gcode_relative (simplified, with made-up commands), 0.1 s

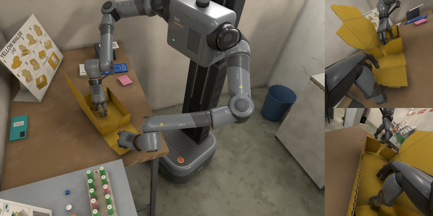R 531 -148 818, 0 1 -100, 48 88 1, 62, tips 17 5 123, 27 84 125, 6 83 124, -13 41 66. L 563 120 824, -9 -23 -97, -40 90 -17, 32, tips 16 -13 108, 27 -78 109, 6 -44 75, -13 -40 67. Base. Camera 909 671 1743, -49 -49 -72, -75 66 5

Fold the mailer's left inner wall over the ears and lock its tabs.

T1 G91 G1 X0.0 Y0.0 Z0.0 A0.0 B0.0 C0.0 S58.1
T2 G91 G1 X-0.3 Y-1.7 Z4.5 A0.5 B-2.6 C-0.3 S29.0
T2 M100 (thumb) 0.3 -1.2 0.2
